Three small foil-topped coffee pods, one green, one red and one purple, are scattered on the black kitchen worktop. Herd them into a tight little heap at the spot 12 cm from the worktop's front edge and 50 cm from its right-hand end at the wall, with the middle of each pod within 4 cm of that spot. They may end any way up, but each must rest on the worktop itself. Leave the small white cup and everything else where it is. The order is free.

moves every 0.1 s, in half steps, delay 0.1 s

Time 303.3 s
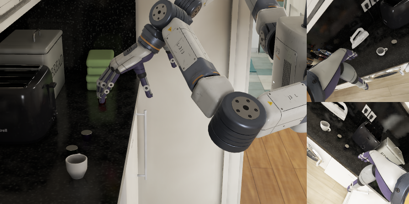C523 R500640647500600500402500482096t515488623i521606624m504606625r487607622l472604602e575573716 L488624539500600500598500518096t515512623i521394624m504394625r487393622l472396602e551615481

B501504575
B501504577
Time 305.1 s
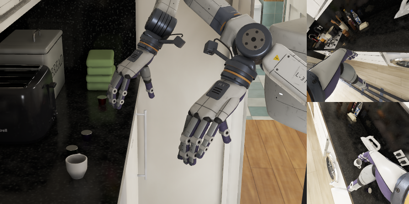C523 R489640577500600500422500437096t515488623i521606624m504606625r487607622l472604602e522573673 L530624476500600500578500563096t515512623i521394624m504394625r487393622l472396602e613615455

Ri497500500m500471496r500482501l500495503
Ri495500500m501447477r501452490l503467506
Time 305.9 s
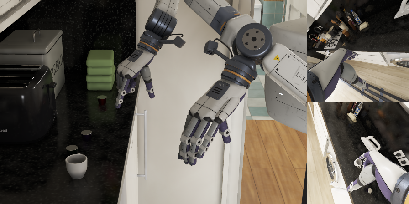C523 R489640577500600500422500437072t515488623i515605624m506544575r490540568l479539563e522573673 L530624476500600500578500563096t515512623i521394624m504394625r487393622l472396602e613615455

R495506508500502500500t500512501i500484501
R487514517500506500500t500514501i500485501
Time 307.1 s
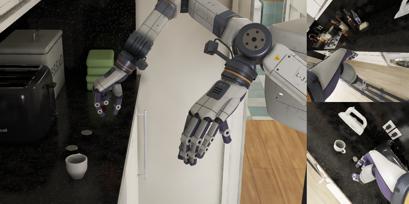C523 R463664609500600500404500473010t515528624i515563625m506543574r490540566l479539560e526588685 L530624476500600500578500563096t515512623i521394624m504394625r487393622l472396602e613615455

R441556574500528500500t500502500i500498500m500501500r500501500l500500499
R441556574500528500500t501513497i502490497m500500499r500500499l500500498
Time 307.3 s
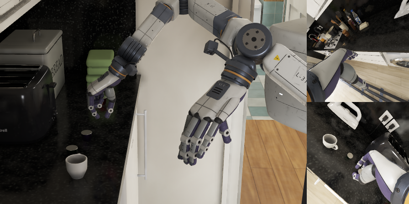C523 R456671618500600500401500485003t516532623i516556624m506544573r490540565l479539559e525589685 L530624476500600500578500563096t515512623i521394624m504394625r487393622l472396602e613615455

R446552568502526502500t499498501i499507502m500500501r500500501l500500501
R454546559502522502500t500504499i500497499r500499500l501500500
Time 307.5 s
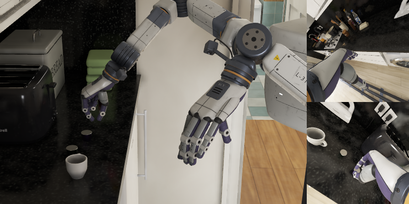C523 R452675624500600500400500492000t516536622i517554623m506544573r490540565l479539559e524592685 L530624476500600500578500563096t515512623i521394624m504394625r487393622l472396602e613615455

R465534544500516500500t499495502i498508502r500500501l500500501
R476522530500510500500i499505501
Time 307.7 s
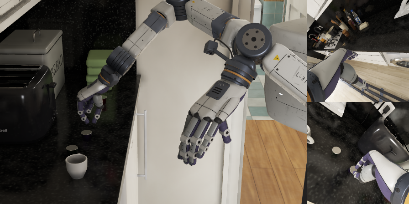C523 R448679629500600500400500498000t515535623i516556624m506543574r490540566l479539559e523595685 L530624476500600500578500563096t515512623i521394624m504394625r487393622l472396602e613615455

R489510515500506500500
hold
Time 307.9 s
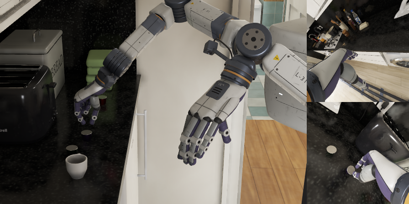C523 R446681630501600500400501501006t515532624i515561625m506544574r490540566l478539560e523596685 L530624476500600500578500563096t515512623i521394624m504394625r487393622l472396602e613615455

hold
hold
R499502486502500502500
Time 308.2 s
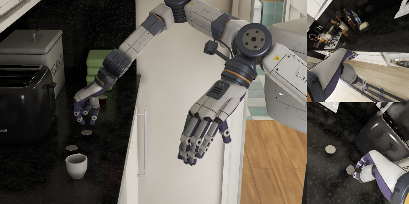C523 R446681630500600500400500501006t515531624i515561625m506544574r490540566l478539560e523596685 L530624476500600500578500563096t515512623i521394624m504394625r487393622l472396602e613615455

R500506468
R499514448
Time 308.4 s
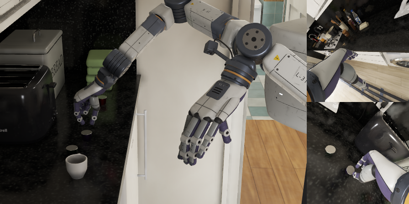C523 R446681629500600500400500501006t515531624i515561625m506544574r490540566l478539560e522599685 L530624476500600500578500563096t515512623i521394624m504394625r487393622l472396602e613615455

R498524442
R500544462
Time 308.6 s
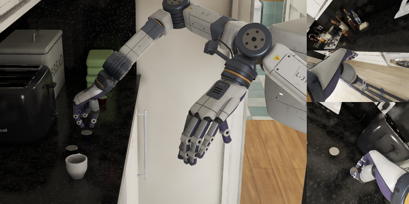C523 R446682623500600501400500501006t515531624i515561625m506544574r490540566l478539560e520609685 L530624476500600500578500563096t515512623i521394624m504394625r487393622l472396602e613615455

R499556492
R500542524
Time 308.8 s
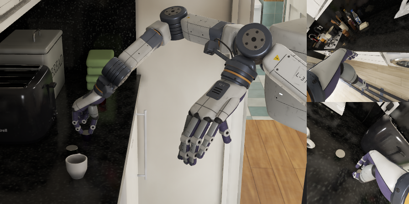C523 R446687620500600501400500501006t515531624i515561625m506544574r490540566l478539560e519615684 L529624476500600500578500563096t515512623i521394624m504394625r487393622l472396602e613615455

R501518544
R502502564
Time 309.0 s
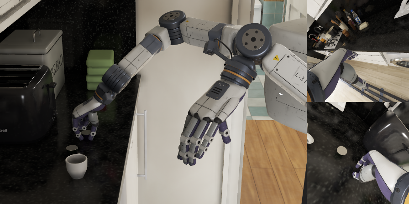C523 R446691623500600501400500501006t515531624i515561625m506544574r490540566l478539560e519611684 L529624476500600500578500563096t515512623i521394624m504394625r487393622l472396602e613615455

R501498580
R500498590
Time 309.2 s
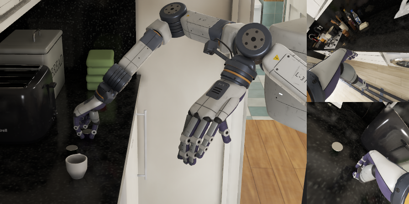C523 R446691630500600501400500501006t515531624i515561625m506544574r490540566l478539560e520601684 L530624476500600500578500563096t515512623i521394624m504394625r487393622l472396602e613615455

R500498596
R502500600
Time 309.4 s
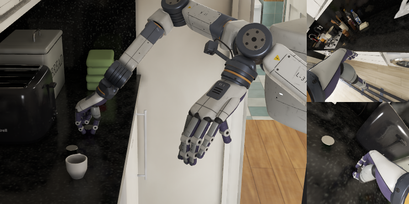C523 R446691641500600500400500501006t515531624i515561625m506544574r490540566l478539560e522593684 L530624476500600500578500563096t515512623i521394624m504394625r487393622l472396602e613615455

R502498598
R501498584
